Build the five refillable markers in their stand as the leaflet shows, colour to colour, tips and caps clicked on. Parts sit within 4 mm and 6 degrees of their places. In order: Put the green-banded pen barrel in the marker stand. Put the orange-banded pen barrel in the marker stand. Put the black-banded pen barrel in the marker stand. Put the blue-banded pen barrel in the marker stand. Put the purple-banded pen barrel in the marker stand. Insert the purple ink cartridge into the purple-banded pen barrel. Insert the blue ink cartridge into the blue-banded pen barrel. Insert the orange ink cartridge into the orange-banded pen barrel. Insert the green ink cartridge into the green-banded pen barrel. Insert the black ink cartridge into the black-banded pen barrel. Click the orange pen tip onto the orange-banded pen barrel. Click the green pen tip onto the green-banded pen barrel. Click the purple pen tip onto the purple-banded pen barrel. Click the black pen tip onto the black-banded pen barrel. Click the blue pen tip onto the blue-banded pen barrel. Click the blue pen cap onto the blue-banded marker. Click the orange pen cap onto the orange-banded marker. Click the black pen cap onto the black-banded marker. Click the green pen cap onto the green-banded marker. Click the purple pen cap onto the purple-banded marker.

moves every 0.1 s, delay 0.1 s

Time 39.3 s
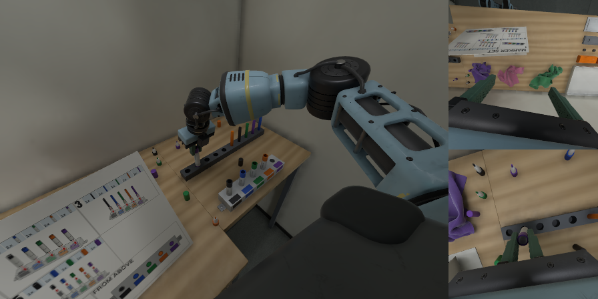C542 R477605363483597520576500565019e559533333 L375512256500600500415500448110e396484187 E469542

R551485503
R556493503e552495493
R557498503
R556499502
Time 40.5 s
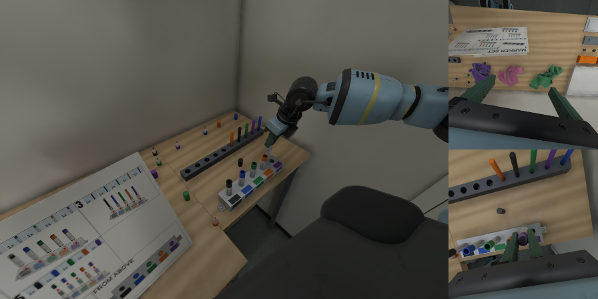C542 R544601366483597520576500565019e615539313 L374513256500600500415500448110e395484187 E469542

R510506501
hold
R500501500
hold
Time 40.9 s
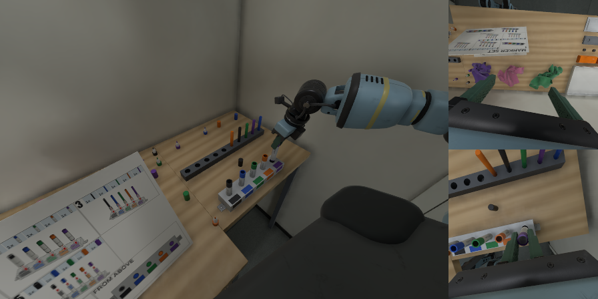C542 R548603366483597520576500565019e619541310 L374512256500600500415500448110e396484187 E469542

hold
R500503501
R499507502500500499500
R499511501
R499515500
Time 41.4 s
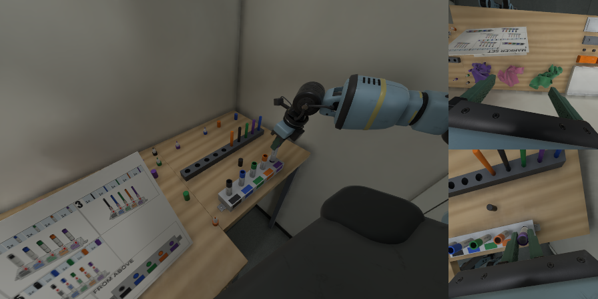C542 R548606367484597520576500565019e618541311 L374512256500600500415500448110e396484187 E469542

R500519500
R500520500
R500513500
hold
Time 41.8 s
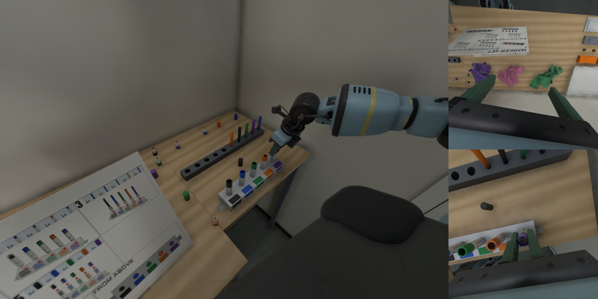C542 R548613367484597520576500565019e617542311 L374512256500600500415500448110e396484187 E469542

hold
R500501500499500500510
R500501500499500500509
R500501500500500500500
hold
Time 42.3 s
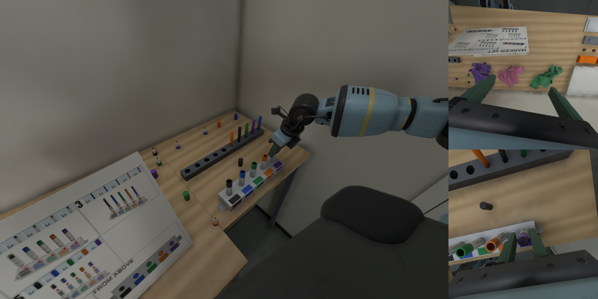C542 R548614367484597519576500565028e617542312 L374512256500600500415500448110e396484187 E469542

R500493501
R500482501
R497475511
R492475529
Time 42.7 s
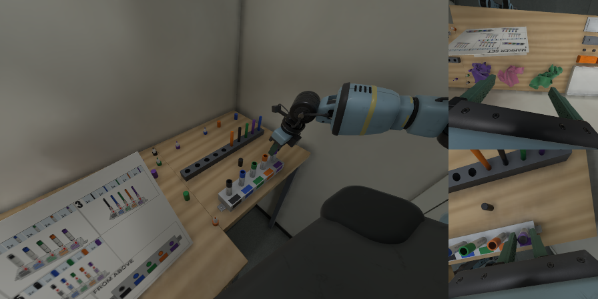C542 R548610367484597519576500565028e618542311 L374512256500600500415500448110e396484187 E469542

R487480544e472485524
R485488551e463485526
R485493553
R486496553
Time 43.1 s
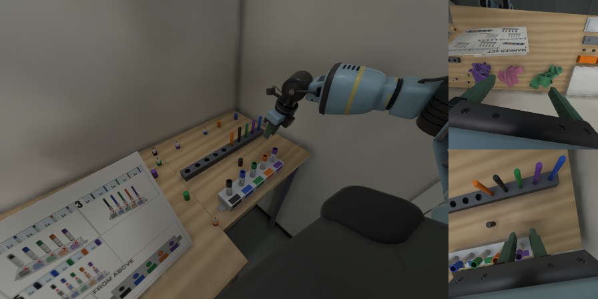C542 R543602383484597519576500565028e607537319 L374512256500600500415500448110e396484187 E469542

R486497550
R487498546
R489500541
R492505530
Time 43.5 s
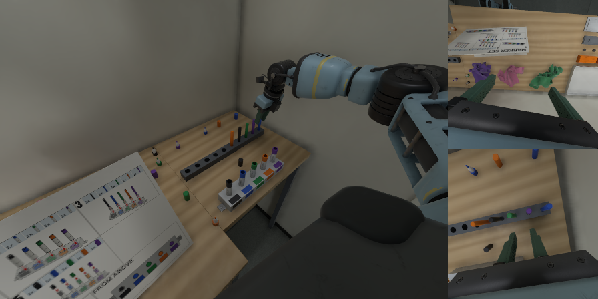C542 R537600407484597519576500565028e581538331 L375512256500600500415500448110e396484187 E469542

R495509519
R498507510
R500503504
hold
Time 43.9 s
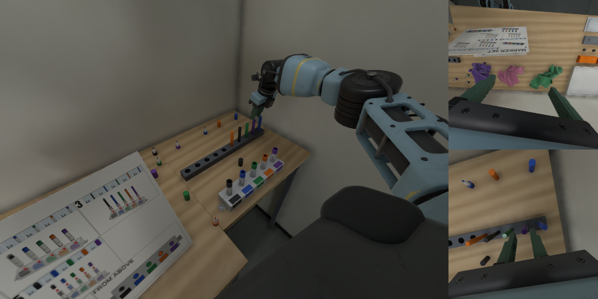C542 R535602414484597519576500565028e573541333 L375512256500600500415500448110e396484187 E469542

hold
R500506501500500501500
R499512501
R499515501
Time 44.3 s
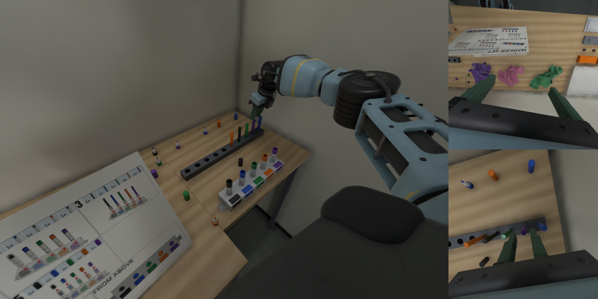C542 R535604415483597520576500565028e573542333 L375512256500600500415500448110e396484187 E469542

R500512501
R500507500
hold
hold
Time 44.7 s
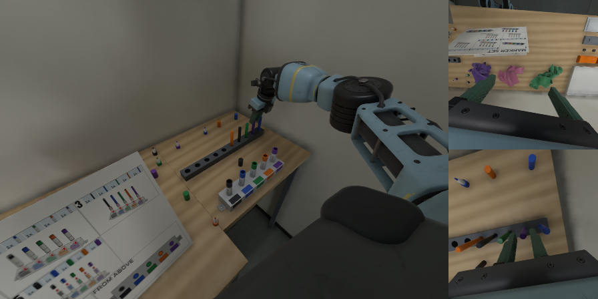C542 R535608415483597520576500565028e572544333 L374512256500600500415500448110e396484187 E469542

R501500500
hold
hold
R500500500500500500472
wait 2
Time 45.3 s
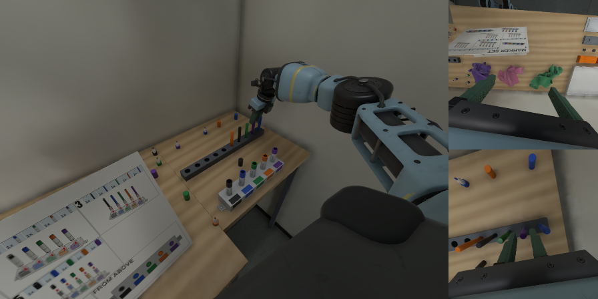C542 R535608415483597520576500565014e573544333 L374512256500600500415500448110e396484187 E469542

hold
R500494500
R500482500
R501468497
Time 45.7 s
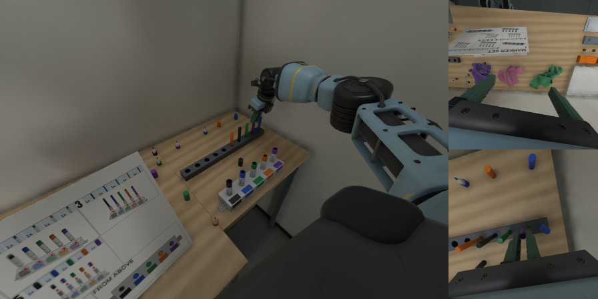C542 R535606415483597520576500565012e573542333 L374512256500600500415500448110e396484187 E469542

R502457492
R505455482
R509461470e540474487
R512472460
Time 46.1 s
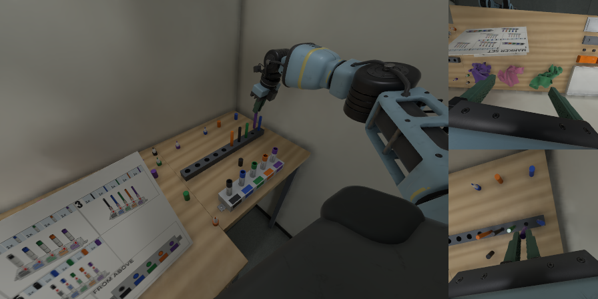C542 R536591411483596520576500565012e580535331 L375512256500600500415500448110e396484187 E469542

R513482453
R515491448
R515493447
R515494448
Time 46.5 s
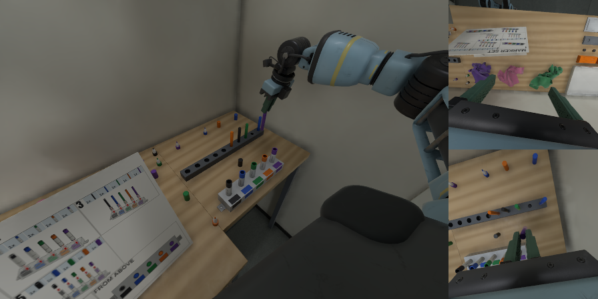C542 R541583392483596520576500565012e601531322 L374513257500600500415500448110e395485187 E469542

R514495449
R512499456
R508505470
R504507484
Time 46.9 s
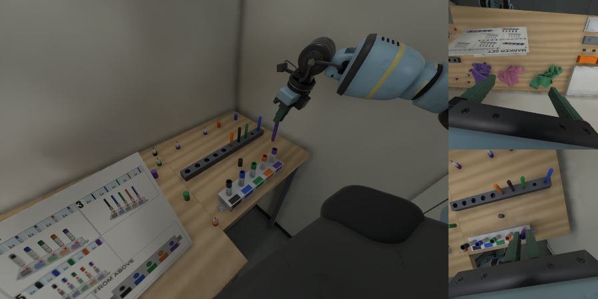C542 R547581370483596520576500565012e618536311 L374513257500600500415500448110e395485187 E469542

R502505494
hold
hold
R499504499
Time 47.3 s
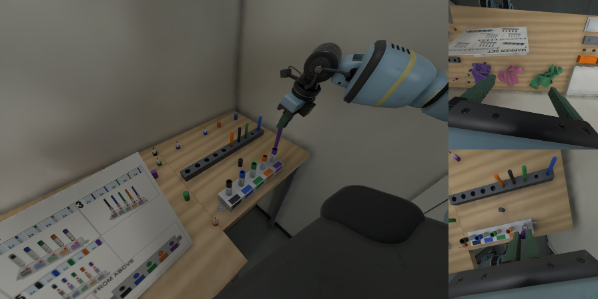C542 R548583367483597519576501565012e619537310 L374513257500600500415500448110e395484187 E469542

R499508498
R500511499
R500511500
R500507500
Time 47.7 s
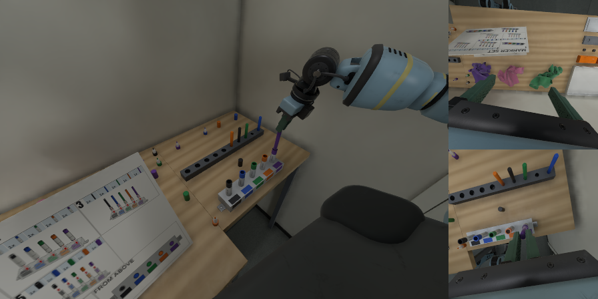C542 R548586366483597519576501565012e619538310 L374513257500600500415500448110e395484187 E469542

hold
hold
R500516500
R500532500
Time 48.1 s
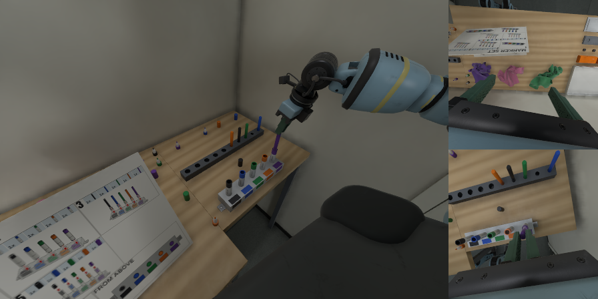C542 R548587366483597519576501565012e619538310 L374513257500600500415500448110e395484187 E469542

R500541500
R500539501
R500530500e499502501 Le500501500
R500518500
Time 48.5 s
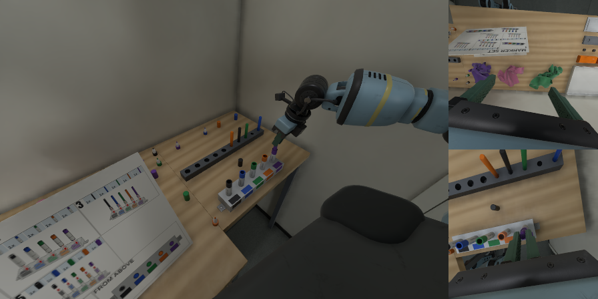C542 R548604366483597519576501565012e619541310 L374513257500600500415500448110e395485187 E469542

R499507500
hold
hold
R500502500500499500500
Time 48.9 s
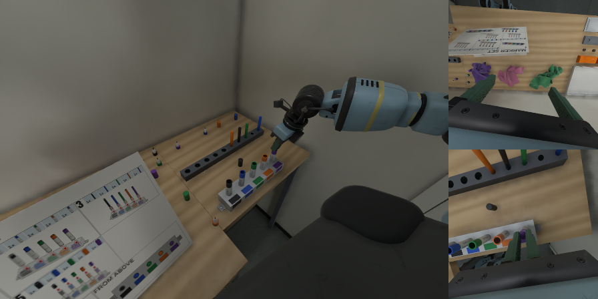C542 R548607367483597519576501565012e619541311 L374513256500600500415500448110e395484187 E469542

hold
hold
R500502500500500500516
hold
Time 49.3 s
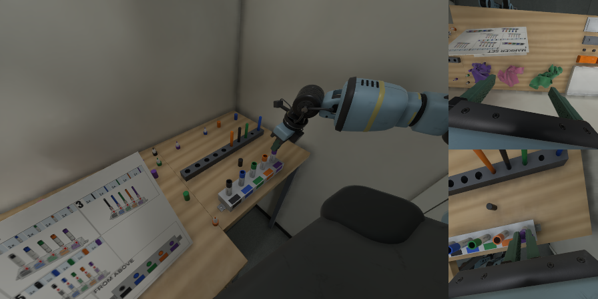C542 R548607367483597519576500566012e619541311 L374513256500600500415500448110e395484187 E469542

hold
hold
R500497501
R500490503
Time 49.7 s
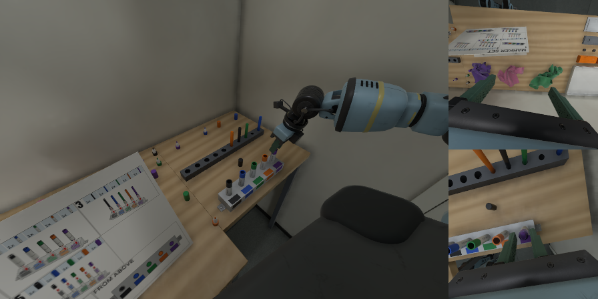C542 R548607366483597519576500565028e619541310 L374513256500600500415500448110e395484187 E469542

R499483508500501500500
R498482522501503501500
R497486535501506501500
R496493545502508501500e476490519
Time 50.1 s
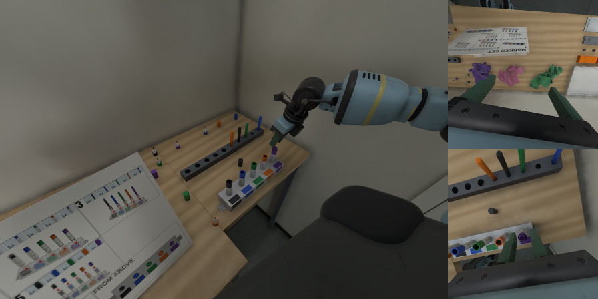C542 R548601373482596521578500563028e615539314 L374513256500600500415500448110e395484187 E469542

R495497550503510501500e472490521
R495499551503510501500e469493521
R495501550503510501500e466496521
R495500551503510502500
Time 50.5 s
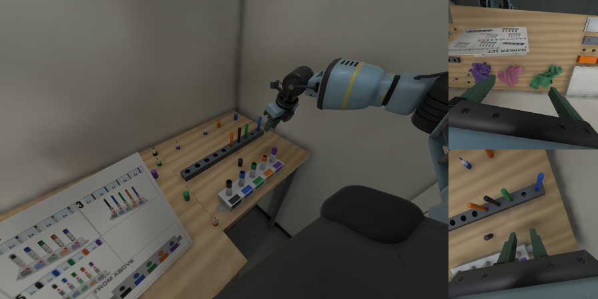C542 R546600391484595525585500553028e605536320 L374513257500600500415500448110e395485187 E469542

R495500551503510502500
R496502549503510501500
R496503544503509501500
R497506532503506501500
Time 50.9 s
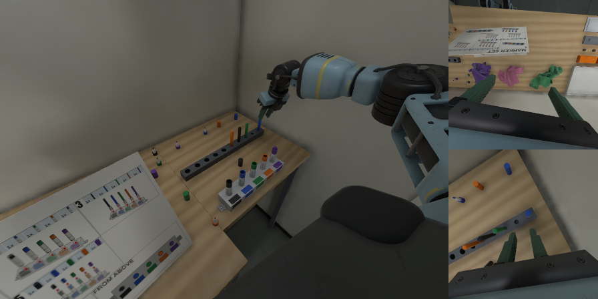C542 R544600415487594531592500539028e583538330 L374512256500600500415500448110e395484187 E469542

R499509519
R500507508
R500503502
hold
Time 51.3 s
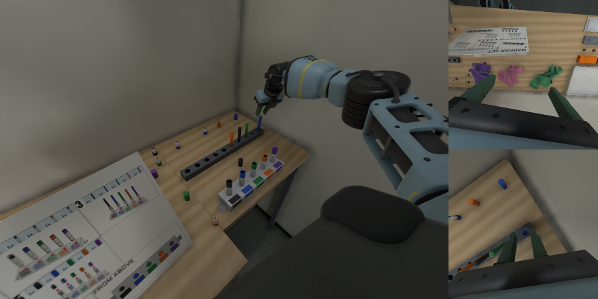C542 R543602422487593534593500536028e577541332 L374513256500600500415500448110e395484187 E469542

hold
R502506502
R503513503499500499500
R502515502
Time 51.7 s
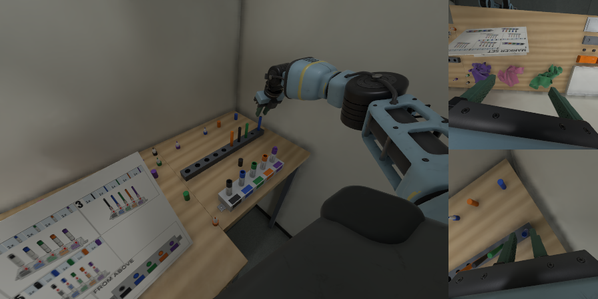C542 R544605423488593534594500535028e576542332 L374513256500600500415500448110e395484187 E469542

R500512500
R500507499
hold
hold
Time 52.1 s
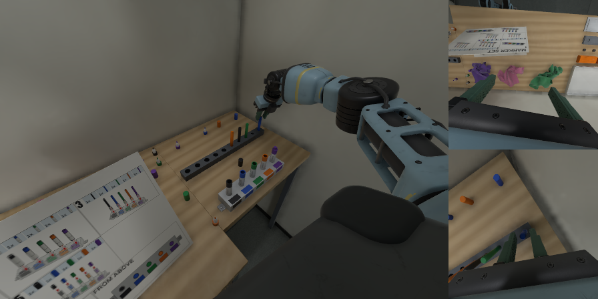C542 R544608423488594533593499536028e575544333 L374513256500600500415500448110e395484187 E469542

hold
R500500501500500500472
hold
hold
hold
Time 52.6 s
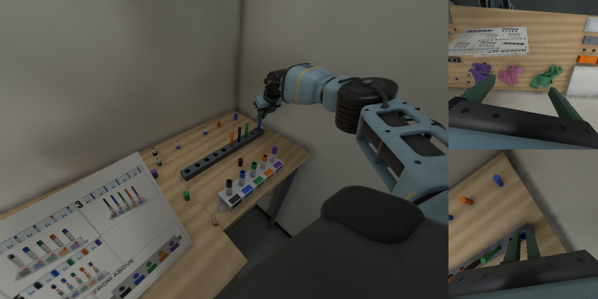C542 R544608423488594533593499536012e575544333 L374513256500600500415500448110e396484187 E469542

R500494500
R500482500
R499469495
R496459487
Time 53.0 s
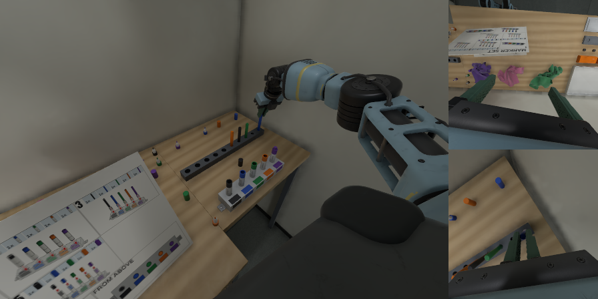C542 R544601422488593533593499535012e577540332 L374513256500600500415500448110e396484187 E469542

R492459476
R488469464e533475488
R486481455e533481485
R484488450499500501500e531486485
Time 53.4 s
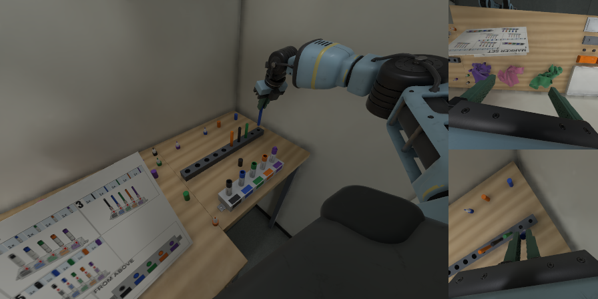C542 R540589411488593534594499535012e586533329 L374513256500600500415500448110e395485187 E469542

R483494448
R481492448
R482496447
R482495448
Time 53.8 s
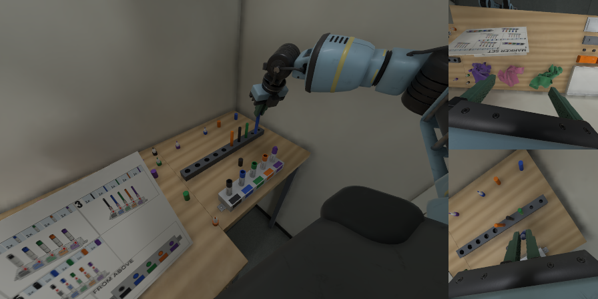C542 R532584389487593534594500535012e598528323 L375512256500600500415500448110e396484187 E469542

R482495448
R482495447
R482495447e504493496
R482495448499500501500e499491498
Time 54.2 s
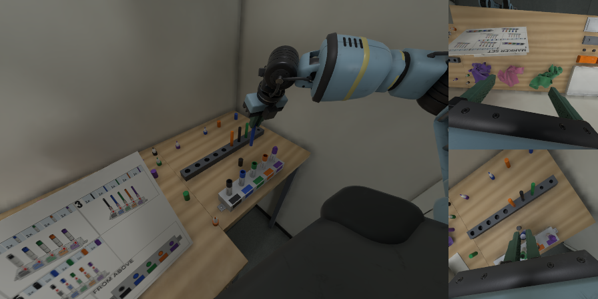C542 R524582363487593534594500535012e604526319 L375512256500600500415500448110e396484187 E469542

R482495448e496495501
R482496450e492498504
R485501457
R489505470
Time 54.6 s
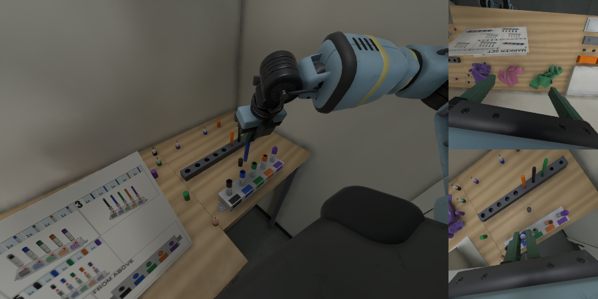C542 R517580343486593533594501535012e601524320 L374512256500600500415500448110e396484187 E469542

R494507484
R498505494
hold
hold
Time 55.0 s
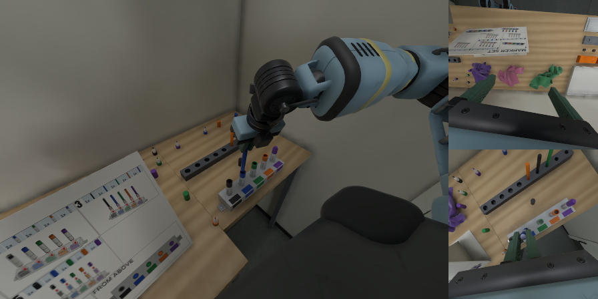C542 R516582338486594533594501535012e600524321 L375512256500600500415500448110e396484187 E469542

hold
R499503500500500499500
R499507500
R500510501501500499500
R500511500
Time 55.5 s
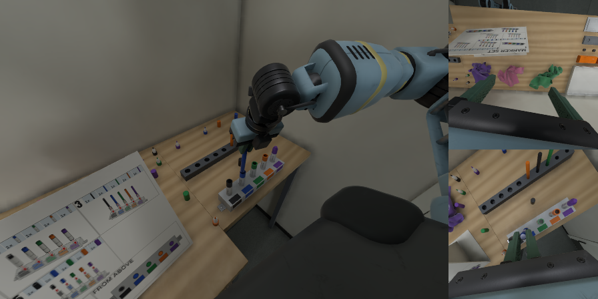C542 R515584338488594533594500535012e599524322 L375512256500600500415500448110e396484187 E469542

R500507500
hold
hold
R500515500
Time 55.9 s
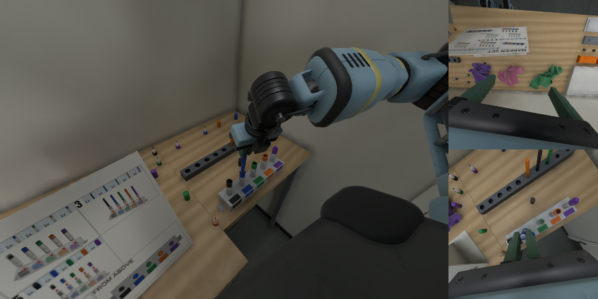C542 R515586338488593533594500535012e599525322 L375512256500600500415500448110e396484187 E469542

R500531500
R500540500
R499539501e493513506
R499529500e495506504
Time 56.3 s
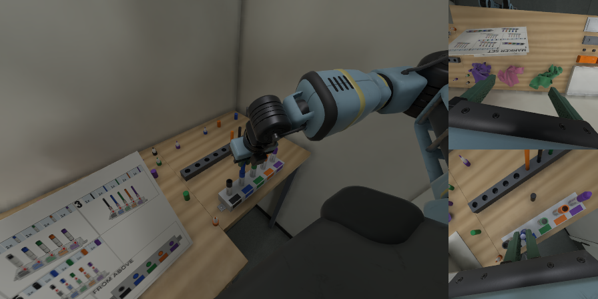C542 R515601338488594533594499535012e596531324 L375512256500600500415500448110e396484187 E469542

R500517500e498503502
R501507499e498505501
R500501500
R500501500
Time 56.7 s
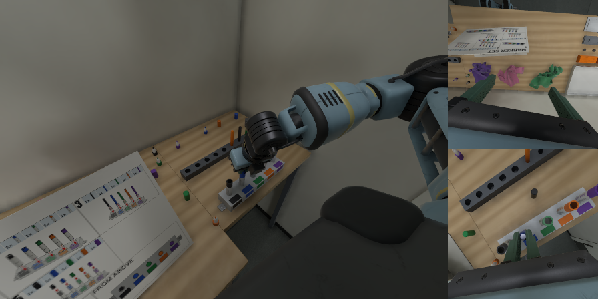C542 R515606339488593534594500535012e596533325 L375512256499600500415500448110e396484187 E469542

hold
R500500500499500500516
hold
hold
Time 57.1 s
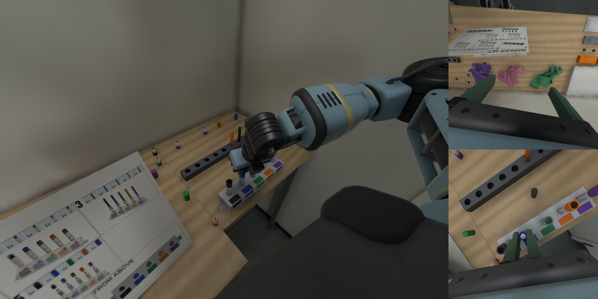C542 R515606339488594533594500535022e596533325 L374513256500600500415500448110e396484187 E469542

hold
R500499501
R500491503
R499483508
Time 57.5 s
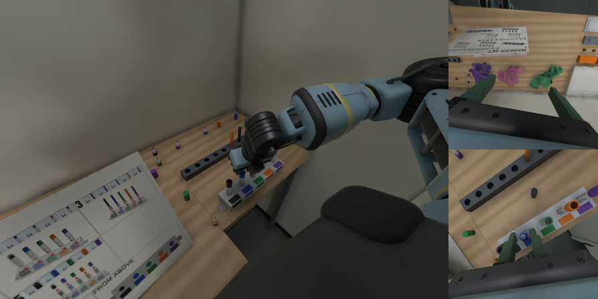C542 R515604339488594533594500535028e596532325 L374512256500600500415500448110e396484187 E469542

R498482521500498499500
R496487533499494499500
R494493542498491499500e494497502
R494498547497490498500e490496504
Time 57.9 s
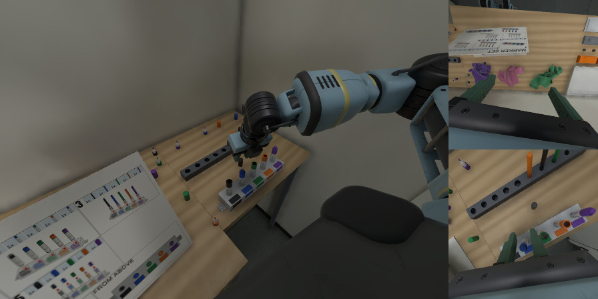C542 R513599352486594530591499542028e596531325 L374513256500600500415500448110e395484187 E469542

R494500549498490498500e487500506
R494501548498490499500e484502507
R494500548498490499500
R494501548498490499500
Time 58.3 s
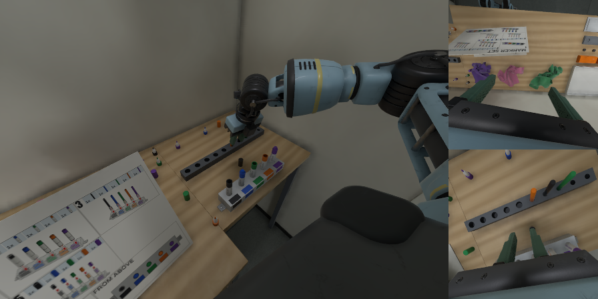C542 R511599373484596524583500555028e588531328 L374512256500600500415500448110e396484187 E469542

R494502545498491499500
R495503541498491499500
R497506530
R498509517
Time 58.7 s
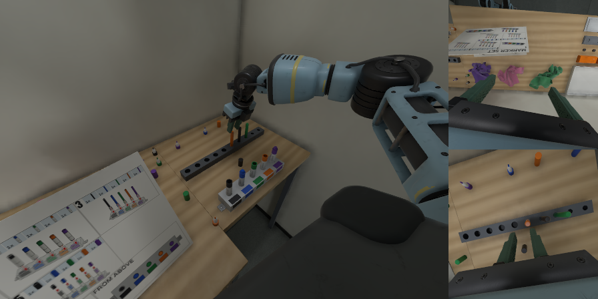C542 R509601390483597519576501565028e578534331 L374512256500600500415500448110e396484187 E469542

R499507507
R500503502
hold
hold
R500506502500499499500
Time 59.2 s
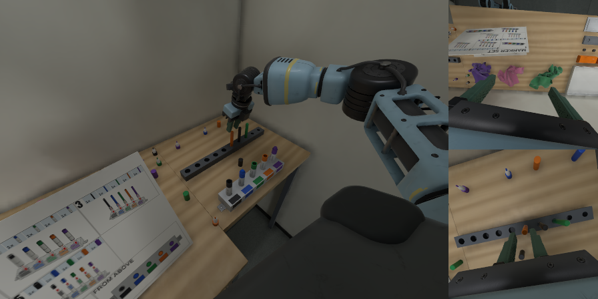C542 R509602392483597520576500565028e576535332 L374512256500600500415500448110e396484187 E469542

R500512503
R500514502
R500512501
R500507500
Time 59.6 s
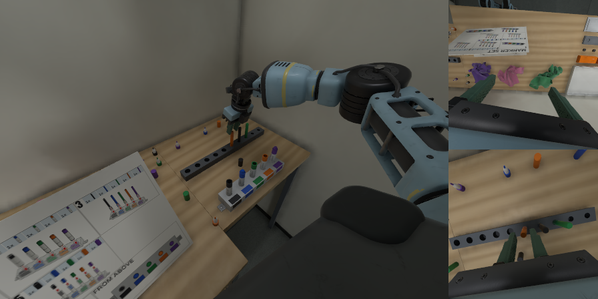C542 R509607392484597519576500565028e575538332 L374512256500600500415500448110e396484187 E469542

hold
hold
hold
R500500500500500500472
hold
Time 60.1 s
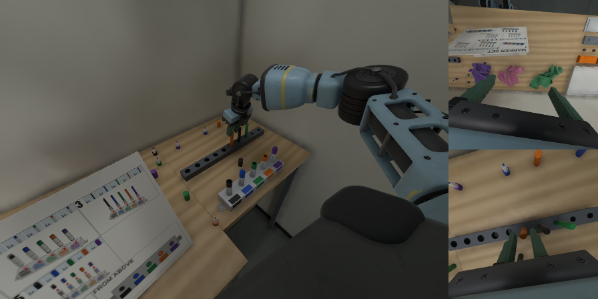C542 R509608392484597520576500565028e575538332 L374512256500600500415500448110e396484187 E469542

hold
hold
R500494500
R501482500
